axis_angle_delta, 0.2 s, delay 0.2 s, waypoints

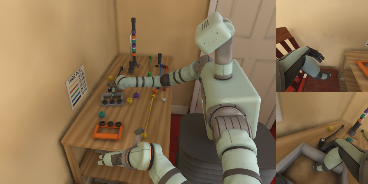R 671 -367 17, 40 10 -91, 24 -97 0, 41, tips 12 12 104, 18 66 105, 3 66 105. L 464 288 202, 30 -60 -74, -90 -44 0, 42, tips 12 -12 104, 18 -66 105, 4 -67 105. Base. Camera 287 710 773, 15 -82 -55, -99 -17 -1

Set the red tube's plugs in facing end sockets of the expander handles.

right position: 0.0 0.0 3.1; rotation: 0.78 -0.61 -0.13 0.1; gripper: 4.0; thumb: 0.0 0.1 0.0; index: 0.0 0.0 0.0; middle: 0.1 0.0 0.0
left position: 0.0 -0.1 0.0; rotation: -0.79 -0.61 0.00 0.5; gripper: 4.1; index: 0.0 0.0 0.1; middle: 0.0 0.0 0.0
base: 0.0 0.1 0.0
